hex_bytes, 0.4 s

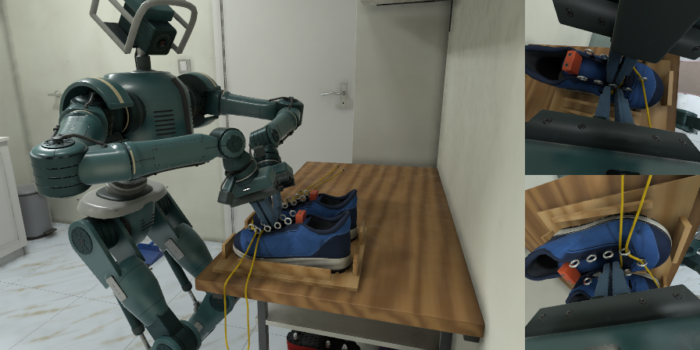R 8 338 838, 41 89 19, -89 35 28, 4. L 17 344 871, 9 75 -65, -90 35 28, 9. Base. Camera 435, -1 27 96, 100 3 0

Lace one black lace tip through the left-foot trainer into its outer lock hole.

8577F3768804AE5802FFA7F27F87DE7F892C80CE96800800800
